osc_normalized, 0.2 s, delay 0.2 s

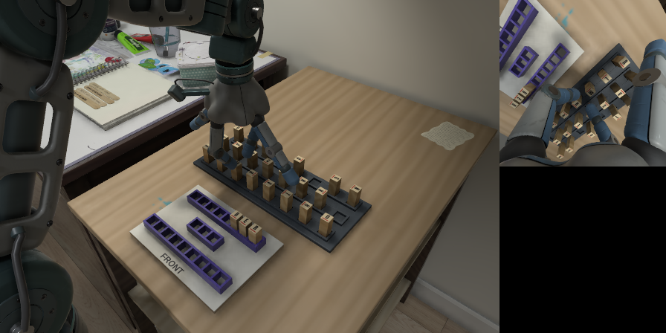R 596 -20 82, -1 0 -100, 100 0 -1, 21, tips 0 -20 158, 124 0 138, 0 20 158, -124 0 138. Base. Camera 236 -398 499, 54 53 -65, 68 -73 -3

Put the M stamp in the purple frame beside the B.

[0.000, 0.000, 0.000, 0.000, 0.000, 0.000, 0.74, 0.000, 0.000, 0.000, 0.000, 0.000, 0.000, 0.000, 0.000, 0.000, 0.000, 0.000, 0.000, 0.000, 0.000, 0.000]
